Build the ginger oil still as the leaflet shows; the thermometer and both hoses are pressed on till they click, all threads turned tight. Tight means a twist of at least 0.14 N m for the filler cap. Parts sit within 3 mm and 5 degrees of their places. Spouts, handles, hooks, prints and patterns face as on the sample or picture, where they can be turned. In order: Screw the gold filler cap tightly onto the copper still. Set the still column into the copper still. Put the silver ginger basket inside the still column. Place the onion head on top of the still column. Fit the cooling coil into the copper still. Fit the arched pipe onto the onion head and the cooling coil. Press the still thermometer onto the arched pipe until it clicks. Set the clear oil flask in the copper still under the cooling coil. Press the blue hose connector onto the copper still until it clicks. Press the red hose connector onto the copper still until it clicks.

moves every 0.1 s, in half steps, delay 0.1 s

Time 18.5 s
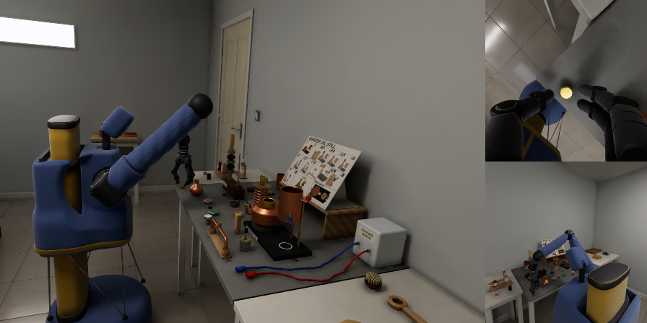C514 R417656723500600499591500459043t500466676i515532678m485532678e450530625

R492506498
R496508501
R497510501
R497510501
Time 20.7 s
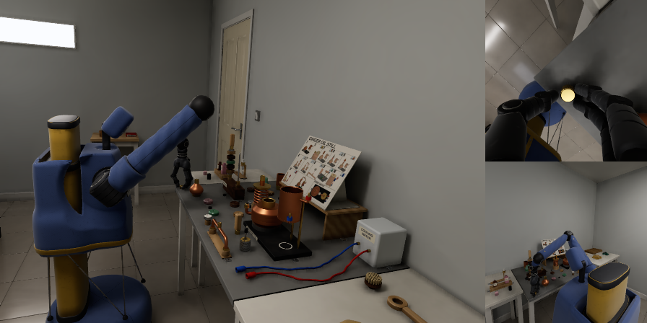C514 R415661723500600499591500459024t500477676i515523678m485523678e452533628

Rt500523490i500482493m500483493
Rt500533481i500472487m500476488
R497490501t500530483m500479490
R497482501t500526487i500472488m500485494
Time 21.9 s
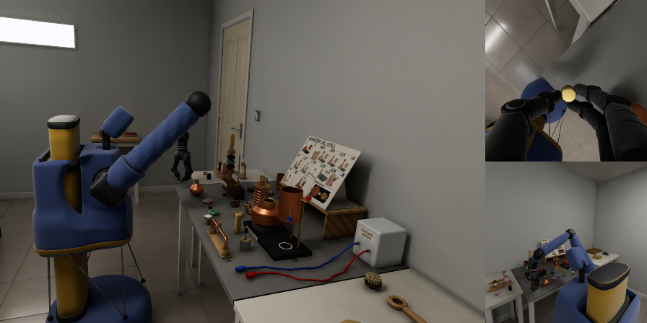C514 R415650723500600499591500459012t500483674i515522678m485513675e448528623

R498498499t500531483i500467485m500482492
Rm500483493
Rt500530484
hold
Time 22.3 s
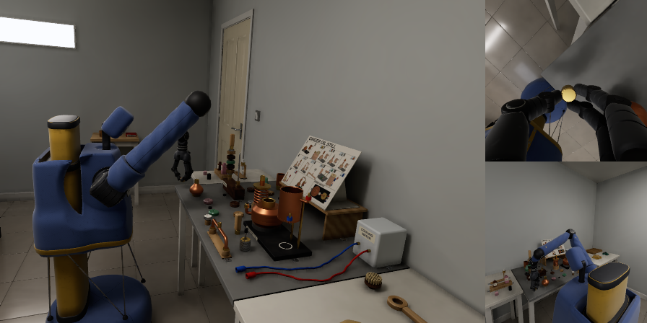C514 R415650723500600499591500459012t500483674i515523678m485512675e448528623

Rt500529485i500468485m500484493
R497492501t500528485m500485493
R497484501t500528486i500468486e499486497
R497478501e501476498
R497472501e504472501
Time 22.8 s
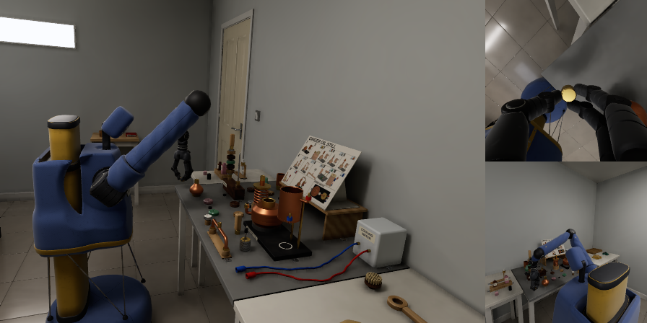C514 R415649723500600499591500459012t500483674i515523678m485512675e448527623

R497468501t500523489i500472488m500489496e504470499
R497462501t500518492i500476490m500493497e503464499
R497456501e503460497
R497448501m500493497e501458496
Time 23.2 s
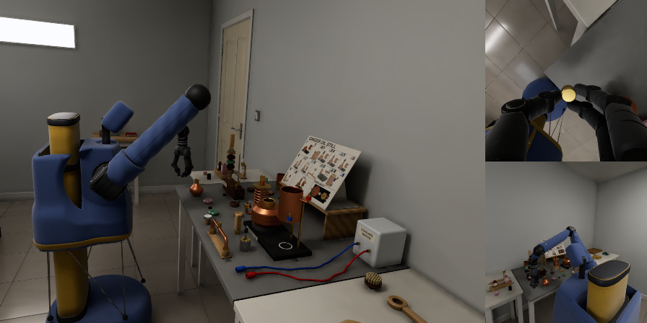C514 R415642723500600499591500459013t500482675i515523678m485513676e448519623

R497448501e499458496
R497452501e501460496
R497458501e503462499
R497460501e503462499
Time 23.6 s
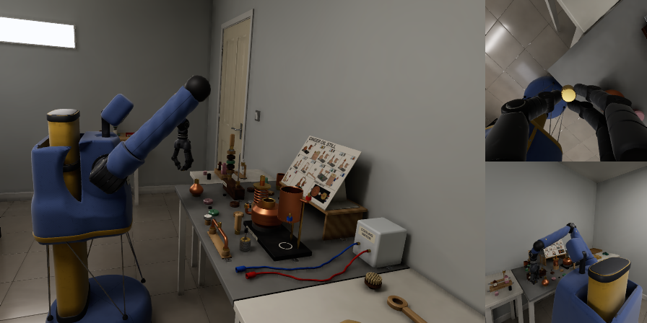C514 R415632723500600499591500459013t500482675i515523678m485513676e447510622

R497460501e503462499
R497460501e504462499
R497458501e504462499
R497456501e503460499
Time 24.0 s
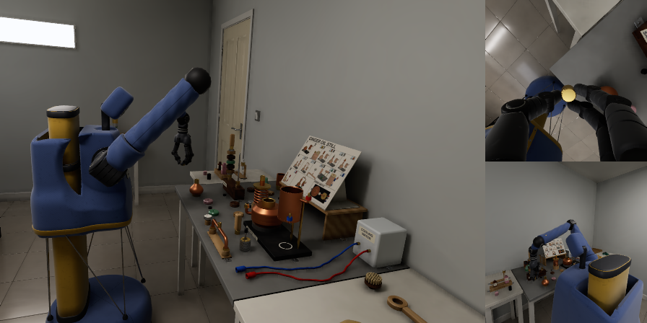C514 R415623723500600499591500459013t500482675i515523678m485513676e447501622

R497458501e503460499
R497456501e503460499
R497458501e503462499
R497458501e503462499
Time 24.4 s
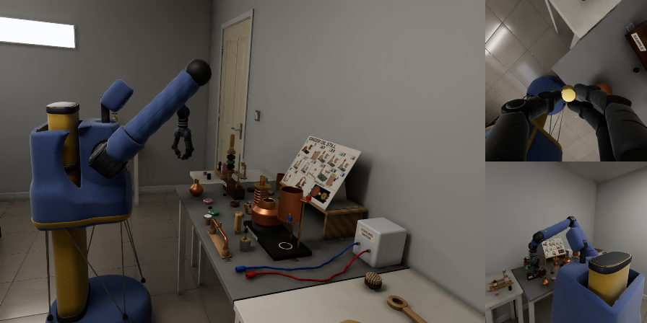C514 R415614723500600499591500459013t500482675i515523678m485513676e447492622

R497460501e503462499
R497458503e503462499
R497458503e503464499
R497462501e504466499
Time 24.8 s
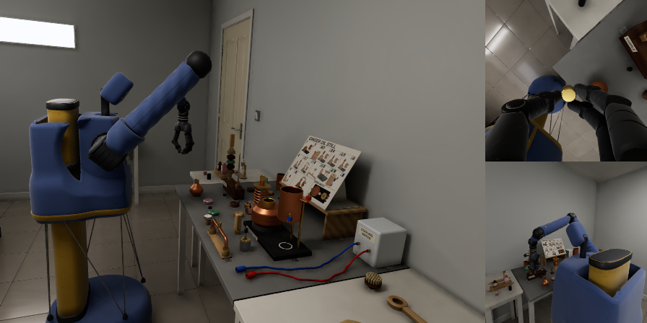C514 R415605723500600499591500459013t500482675i515523678m485513676e447484622

R497462501e504464499
R497460501i500475489e504462499
R497458501e503462499
R496460501e503462499
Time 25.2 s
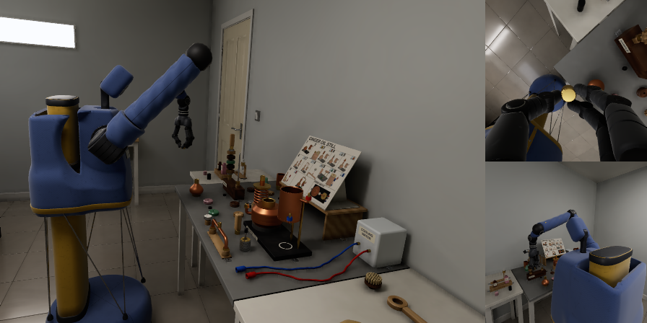C514 R415598723500600499591500459013t500482675i515522678m485513676e447475622

R496460501e503462499
R497460501e504462499
R497456501e503460497
R497456501e503462499
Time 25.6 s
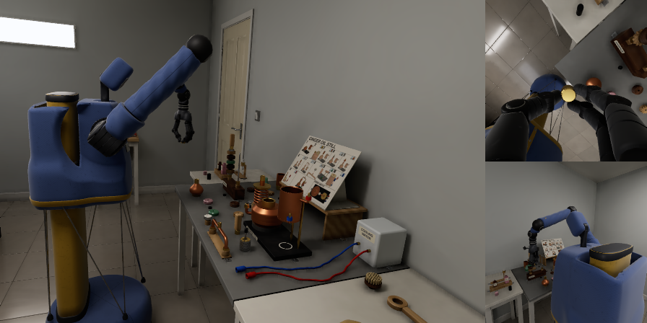C514 R415589723500600499591500459013t500482675i515522678m485513676e447467622

R497458501e503464499
R497462501e504464499
R497460501e504462499
R497456501e503460499
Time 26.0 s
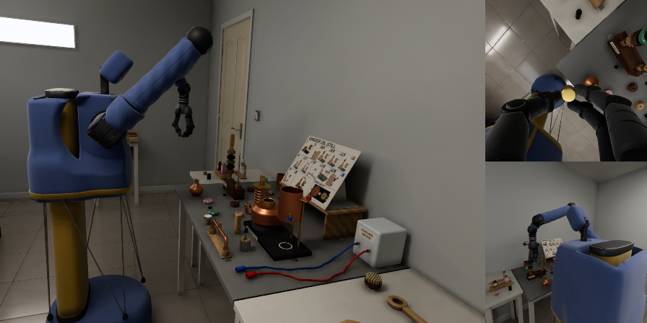C514 R416580723500600499591500459013t500482675i515522678m485513676e447458622

R495456503e503460499
R495456503e503460499
R497458501e503462499
R497458501e503462497
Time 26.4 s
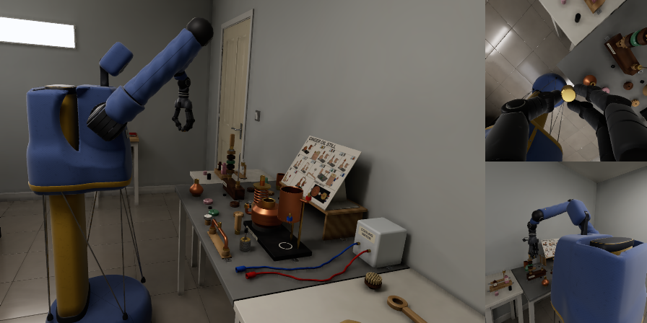C514 R415571723500600499591500459013t500482675i515522678m485513676e447449622

R497458501e503462497
R497460501e504462499
R497458501e504462499
R495456503e503460499
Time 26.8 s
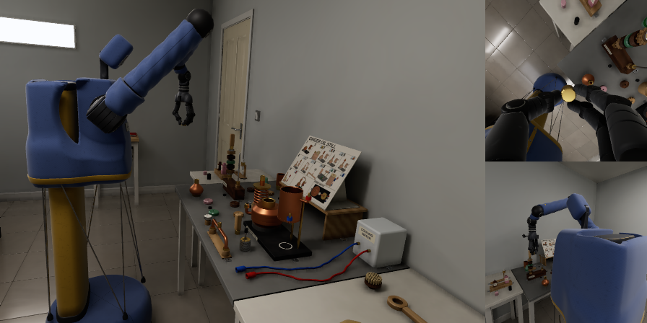C514 R416563723500600499591500459013t500482675i515522678m485513676e447441622

R495458503t500519492i500474488m500494498e503462499
R497464501e504464499
R497470501e508468502
R497476501e508474502
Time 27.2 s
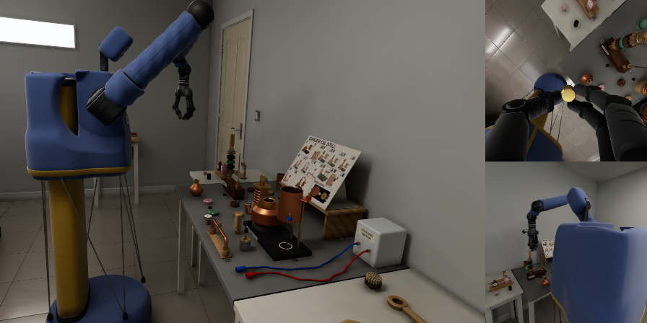C514 R415554723500600499591500459013t500482675i515522677m485513676e447432622

R496484501e504484499
R496490501e503494497
hold
R497496501
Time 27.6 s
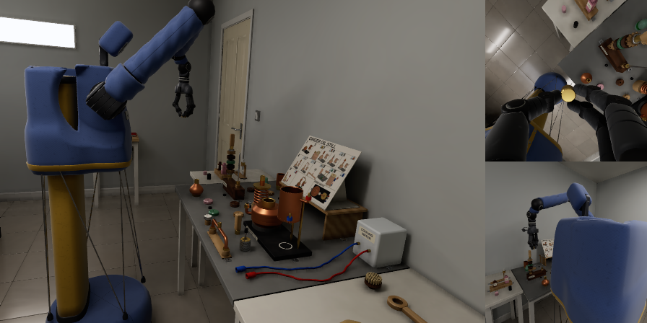C514 R415551723500600499591500459013t500482675i515522677m485513676e448428623

hold
hold
R506504487500504500500
R519512472501508498500
R533522454501510498500
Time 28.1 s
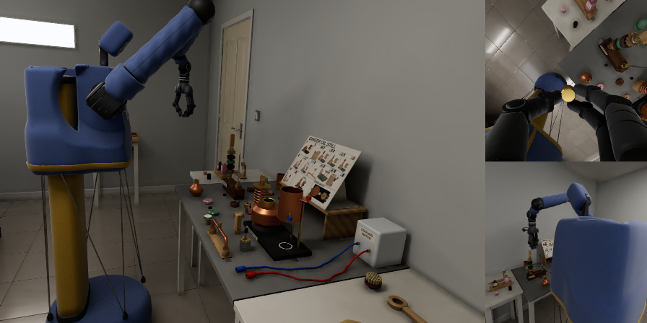C514 R416551722500600499591500458013t500482675i515522677m485513676e448428622

R544528440500514500500
R551534430500518500500e534524431
R557536426501518498500t500520491i500474488e532524426
R556536423499518497500e532528426
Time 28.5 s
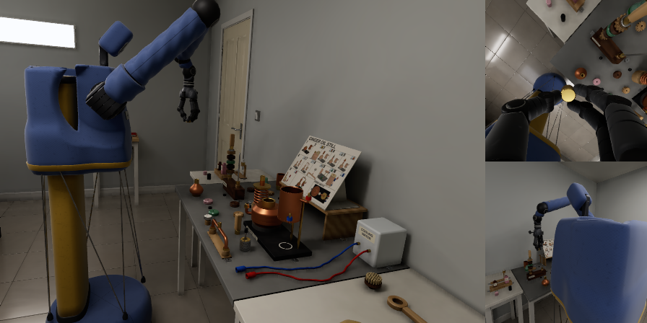C514 R426558709500600500586500449013t500482675i515522677m485513676e455433610

R556536423498518499500t500523489i500471486m500491497e530530426
R558538424498520499500t500526487i500469485m500488496e529532423
R558538424499520497500t500528486i500468484m500488495e527534422
R558538424499518497500e523534421
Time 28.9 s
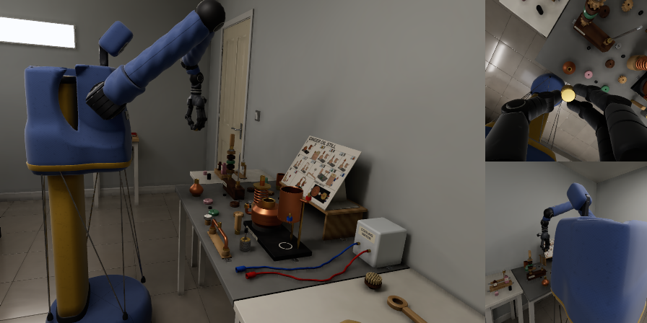C514 R439566692500600500578500437013t500482675i515522677m485512676e462439593

R558536424499518497500t500527487e518534422
R558536424499520497500i500469485m500489496e515536421
R558536424499520497500e513538420
R558536424499518497500e511540419
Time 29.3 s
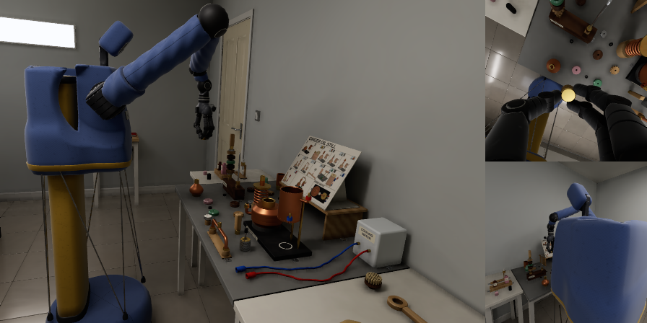C514 R452575675501600500568499427013t500482675i515522677m485512676e466446576

R558536424499518497500t500526488m500490496e508540421
R558538422498518499500e504542422
R558538422499518497500e501542423
R558538424499520497500t500525488i500470486m500491496e499544424
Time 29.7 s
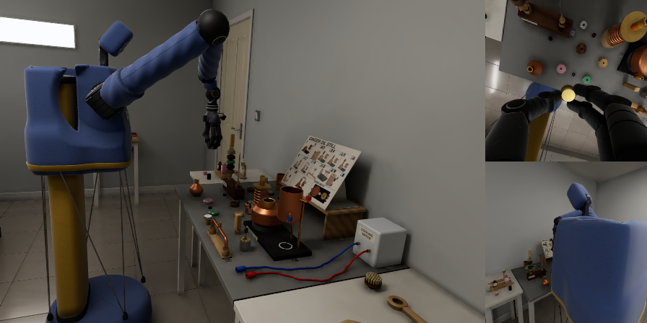C514 R465584658501600499557499418013t500482675i515522677m485512676e467455559

R556536423499520497500e496544425
R558536424499518497500e494546427
R558536424499518497500e493544431
R558538424499518497500e489544434
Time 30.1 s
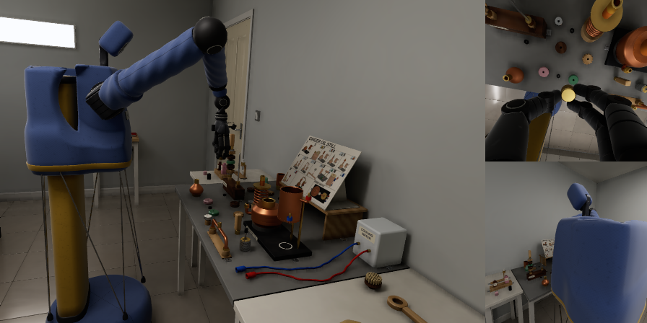C514 R478593641501600499545499411013t500482675i515522677m485512676e466464542

R560536424499520497500e489550434
R558536422499520497500e493574429
R558536422499518497500e493574431
R558538422499518497500
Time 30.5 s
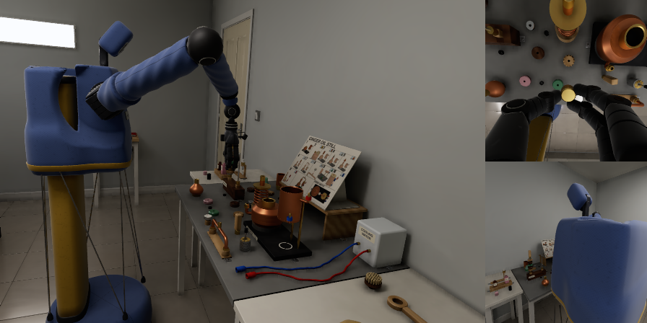C514 R491602623501600499532498405013t500482675i515522677m485512676e464476527

R560536424499520497500
R557534426499518497500
R556534428499518497500e484534464
R546538439499516497500
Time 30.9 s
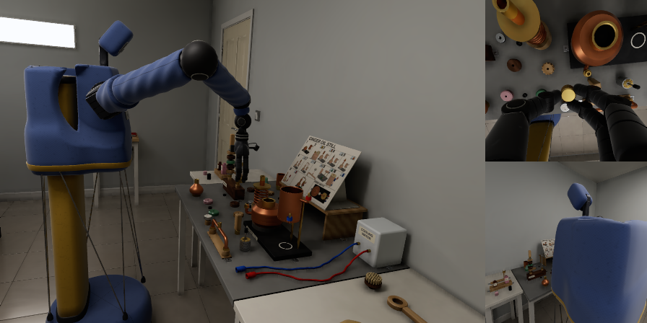C514 R504610606501600498518498402013t500482675i515522677m485512676e461487516

R533538456499512497500e497544476
R518536476e504550482
R507530492499502497500e506542489
R500516500t500522490i500472487m500493498e505522497
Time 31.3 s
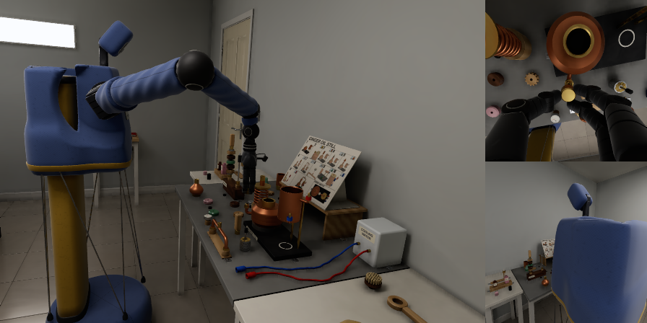C514 R512619596501600498510498400013t500482675i515522677m485512676e460495511

R497504503t500517493i500476489m500498499e502504501
Rt500516494m500498500e500502500
Ri500477490
hold
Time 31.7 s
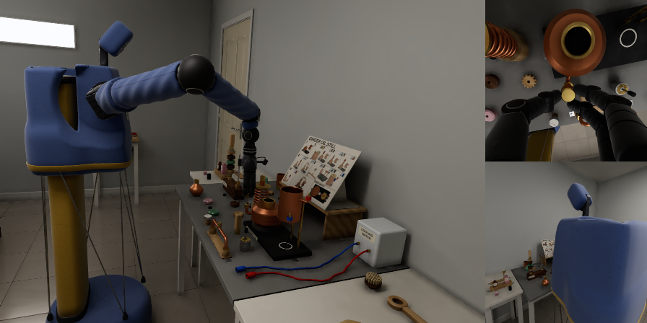C514 R513622595502600498509497400013t500481675i515522677m485513676e460497511

hold
R497498501t500515494i500478491m500499500
R496500499498500499500i500479491
R494504498
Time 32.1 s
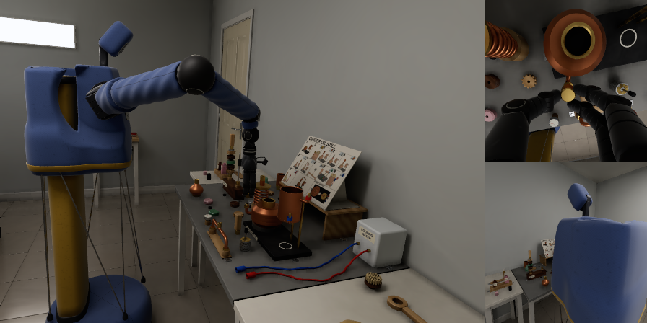C514 R513622595502600497509497400014t500481676i515521677m485513677e460497511

R492504499t500514494m500499499
R494506498i500480491
R496506499
R497508501
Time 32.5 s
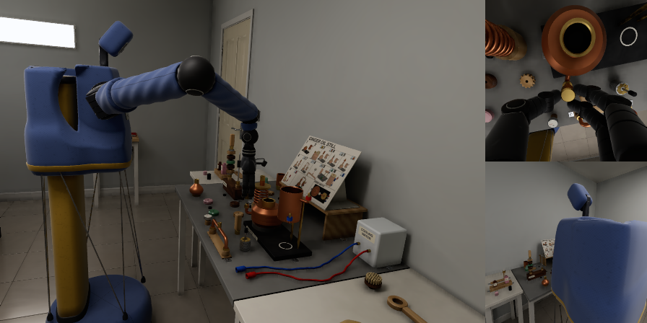C514 R512624595502600497509497400014t500481676i515522677m485513676e461498511

R497508503498500499500t500516494i500478491m500498500
R497506501t500517493i500477490m500497499
R497506501
R497508501
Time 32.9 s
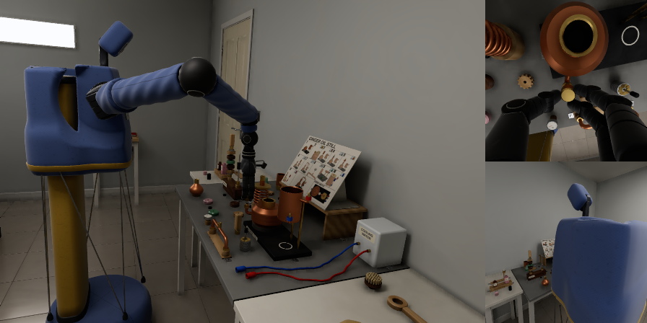C514 R512627595502600496509496401014t500481676i515522677m485513676e462499511

R497508501m500498499
R497508501
R496508501
R496508501
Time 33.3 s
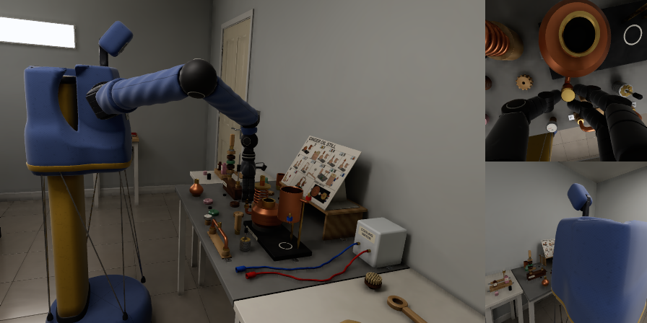C514 R512629595502600496509496401014t500481676i515522677m485513676e462500512

R497506501
R497506501
R497506501
R497508501e502524494
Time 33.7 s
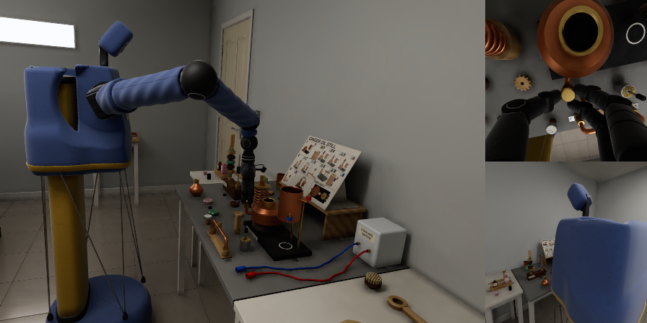C514 R512631595502600496509496401014t500481676i515522677m485513676e463501512

R497508501e501534490
R497496501t500520491i500474488m500494498e500500500
Rt500522490i500472488m500492498e500484506
hold
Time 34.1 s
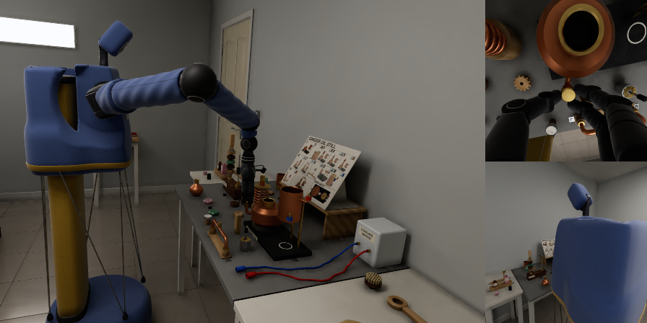C514 R512632595502600496509496401013t500482675i515522677m485513676e463503511

hold
Rm500492497
hold
R499496502500506500500t500519492i500474489m500495498
R499496504501540498500t500516493i500476490m500497499
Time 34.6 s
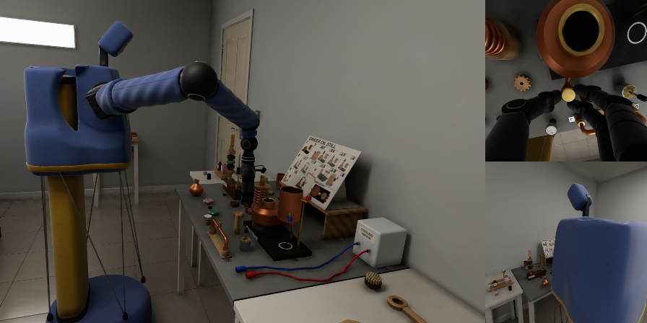C514 R512632595502600496509496400013t500482675i515522677m485513676e463502512

R501498504501578496500t500518492i500474489m500495498
R501498504501594496500t500521490i500472487m500492497e503514499
R501496503501596496500t500525488i500469486m500490496
R501496503503598497500m500490496
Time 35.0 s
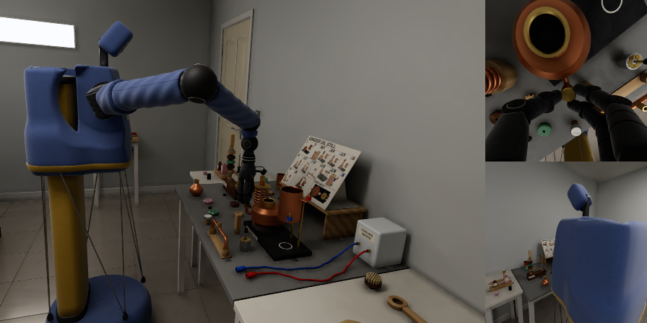C514 R512632595502600496463497407013t500482675i515522677m485513676e463504512

R501498503503598497500t500526488i500468485m500489496e501512498
R502496501501598496500t500525488
R500496500501596496500
R500498500501596496500i500470486m500491497
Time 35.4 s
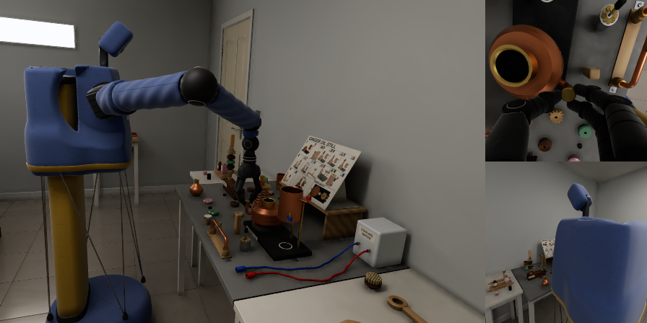C514 R513632595502600496407500464012t500482675i515522677m485512676e463506511

R500496500501598496500e501514496
R498496499501598496500t500524489m500492498
R498498499503598497500e497510495
R499498497503598497500t500524489i500472487m500493498
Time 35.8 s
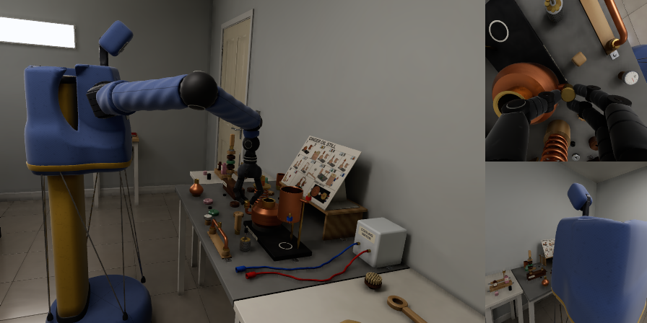C514 R514632595502600496406503535013t500481676i515521677m485512676e463509510

R497496497501596496500
R496498499501596496500t500522490i500473488m500495498e499514496
R496498499501598496500i500474489
R494496498501598496500t500521490m500496498e497510495
